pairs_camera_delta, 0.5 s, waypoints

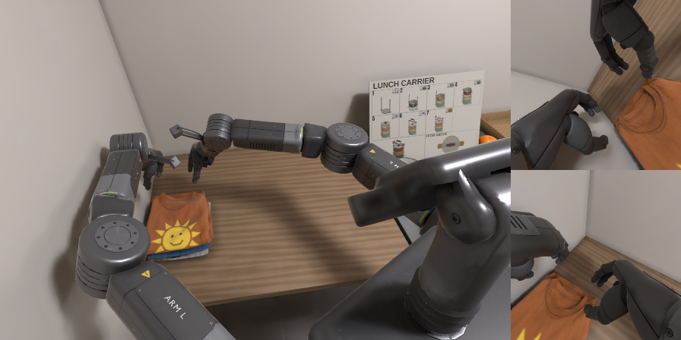R -187 11 898, -30 84 46, -26 -53 81, 42, tips 15 18 124, 24 75 125, 6 75 125, -10 40 66, -22 39 59. L -311 27 884, -24 72 65, -11 64 -76, 46, tips 15 -16 125, 24 -77 125, 7 -77 125, -10 -40 66, -21 -40 60. Base. Camera 764, -4 -72 -69

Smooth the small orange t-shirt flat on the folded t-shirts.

R: position x=-1 y=+19 z=+15 rotation rx=-3.0 ry=+0.3 rz=-0.2 grip=+1 thumb thumb_x=+0 thumb_y=+0 thumb_z=+0 index index_x=+0 index_y=+1 index_z=+0 middle middle_x=+0 middle_y=+0 middle_z=+0 ring ring_x=+0 ring_y=+0 ring_z=-1 little little_x=+1 little_y=+0 little_z=+0 | L: position x=+2 y=+16 z=+15 rotation rx=-4.5 ry=-0.5 rz=+0.9 grip=+1 thumb thumb_x=+0 thumb_y=+0 thumb_z=-1 index index_x=+0 index_y=+0 index_z=+0 middle middle_x=+0 middle_y=+0 middle_z=+0 little little_x=+0 little_y=+0 little_z=+0 | base forward=+0 left=+0 turn_left=+0.0
